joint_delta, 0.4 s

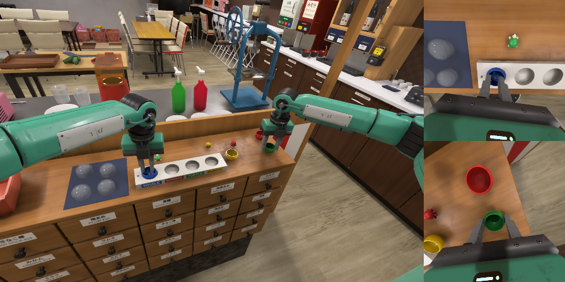R joints 87 61 -91 90 -92 86 -130, 620 -427 26, 0 -1 -100, -35 -94 1, 47. L joints 96 19 -102 80 -83 81 -136, 660 53 50, 0 0 -100, -27 -96 0, 17. Torso joints 646. Camera 183 110 525, 68 -40 -61, -45 -89 9

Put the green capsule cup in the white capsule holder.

R500500500500500499500497 L537486463562415488586483
